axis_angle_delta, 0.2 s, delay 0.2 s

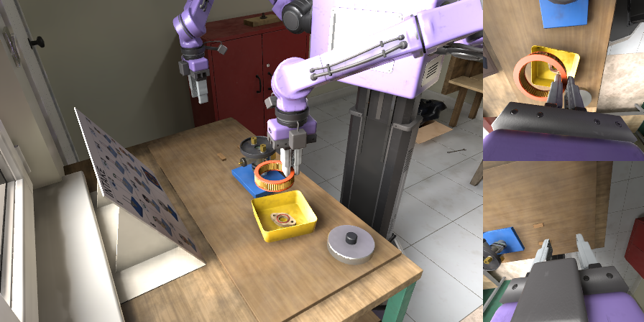R 419 -365 194, 0 0 -100, -27 -96 0, 50. L 498 63 154, 0 1 -100, -86 51 0, 11. Base. Camera 1010 465 606, -56 -62 -55, -71 70 -6

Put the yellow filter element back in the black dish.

right position: 0.0 0.0 0.0
left position: -5.8 -8.9 3.0; rotation: -0.68 0.65 -0.34 0.2; gripper: 0.0
base: 0.0 0.0 0.0
